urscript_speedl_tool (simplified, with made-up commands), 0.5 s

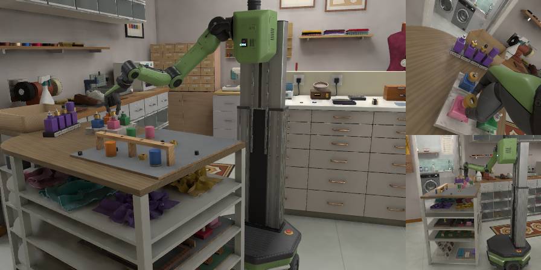R -426 269 1606, 0 100 -1, -89 0 45, 14, tips 15 27 124, 15 68 125, 6 44 65, -10 42 58. Base. Camera 1260, 0 24 97, 100 2 0

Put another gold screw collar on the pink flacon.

speedl(in_tool([0.002, -0.001, 0.008, 0.00, 0.00, -0.02]), a=5)
rq_move(255)
set_thumb([0.000, 0.000, 0.000])
set_index([0.000, 0.000, 0.000])
set_middle([0.000, 0.000, 0.000])
set_ring([0.000, 0.000, 0.000])
set_base([0.000, 0.000, 0.000])
